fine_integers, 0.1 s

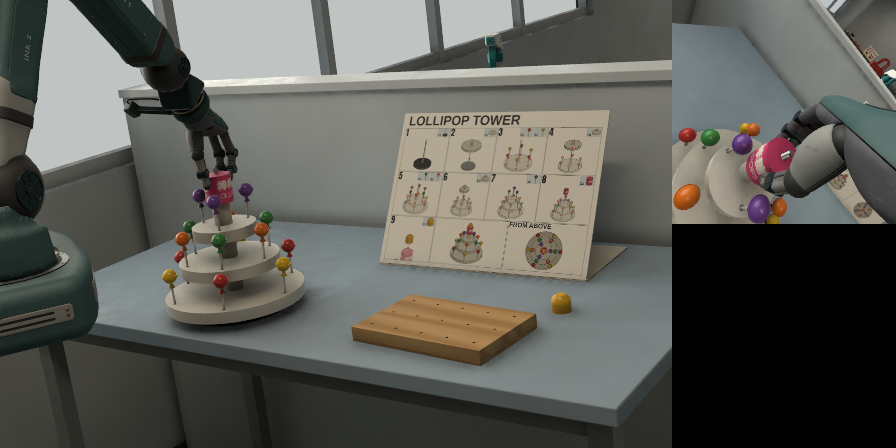R 426 373 242, 0 -1 -100, 71 70 0, 40, tips 15 18 124, 21 73 125, 4 73 126. Base. Camera 30 -1349 598, 32 91 -26, 92 -36 -13
42644,37339,24225,12127,28920,-101,4011,1472,1821,12449,2114,7337,12531,399,7327,12557,0,0,0

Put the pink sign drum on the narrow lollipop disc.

42636,37320,24263,12146,28891,-125,4553,1372,1426,12446,2112,7740,12528,398,7731,12554,-13,6,0
